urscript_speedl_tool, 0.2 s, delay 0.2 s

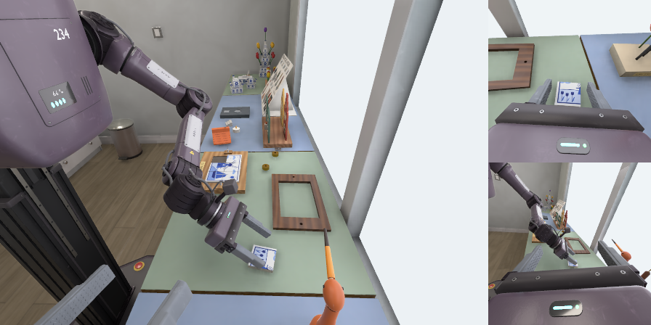R -123 233 128, 37 7 93, 90 -29 -34, 110. L 22 435 324, 77 60 -21, -26 0 -97, 70. Base. Camera 482, -2 54 84, 100 4 0

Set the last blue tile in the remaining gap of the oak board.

speedl(in_tool([0.000, 0.000, 0.000, 0.00, 0.00, 0.00]), a=5) # right
rq_move(0) # right
speedl(in_tool([-0.003, -0.005, -0.001, 0.00, 0.00, 0.00]), a=5) # left
rq_move(93) # left
set_base([0.000, 0.000, 0.00])
